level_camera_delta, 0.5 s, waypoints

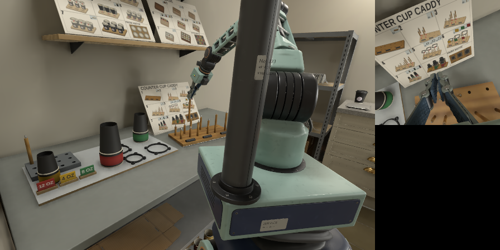R 26 217 1159, -34 81 48, 81 0 58, 4. Camera 445, 1 33 95, 100 -4 0

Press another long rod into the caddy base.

R634534548501504500496
